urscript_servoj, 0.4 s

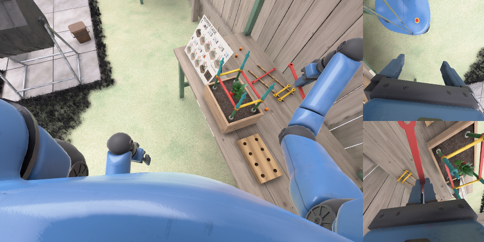R joints 22 42 81 8 -111 -29, 649 -415 1074, 24 5 -97, -19 98 0, 11. L joints 10 -35 143 0 -108 -10, 212 238 915, 0 0 -100, 0 100 0, 94. Torso joints 729. Base. Camera 92 12 1634, 43 9 -90, 19 -98 0
servoj([0.3865, 0.7334, 1.4167, 0.1445, -1.9416, -0.5142]) # right
rq_move(226) # right
servoj([0.1679, -0.6176, 2.5021, -0.0002, -1.8844, -0.1676]) # left
rq_move(0) # left
set_torso([0.729])
set_base([0.000, 0.000, 0.0000])

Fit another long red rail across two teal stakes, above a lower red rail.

servoj([0.2417, 0.8490, 1.2935, 0.1510, -1.9328, -0.5388]) # right
rq_move(255) # right
servoj([0.1694, -0.6168, 2.5014, 0.0003, -1.8849, -0.1690]) # left
set_base([0.000, 0.000, -0.0003])
